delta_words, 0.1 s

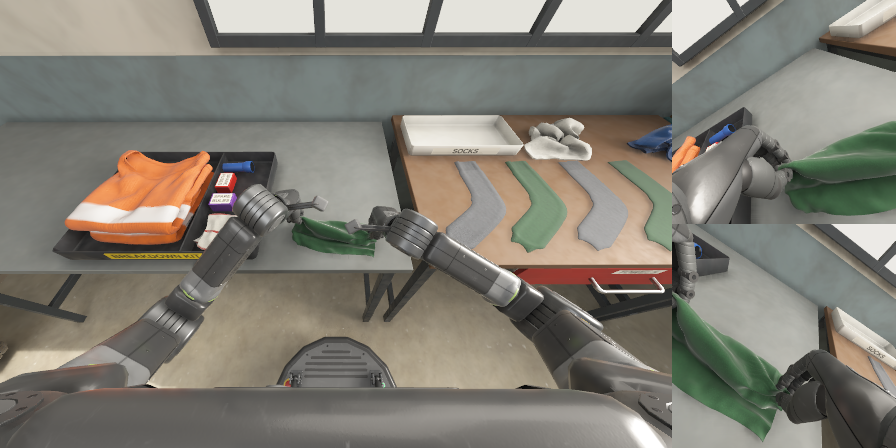R 101 524 333, -12 99 6, 5 -5 100, 0, tips 15 45 122, 21 55 125, 3 53 124, -13 49 122, -28 51 109. L -102 494 363, 11 99 6, 7 5 -100, 0, tips 15 -44 122, 21 -58 126, 4 -52 124, -13 -50 122, -27 -52 110. Base. Head 0 52. Camera 563, 0 82 58, 100 0 0

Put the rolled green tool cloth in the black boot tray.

R left 1 down 2 near 1t507536476i498474487m502489494r500501500l500501500 L right 0t506462475i499526487m501510495r500500500l500500500
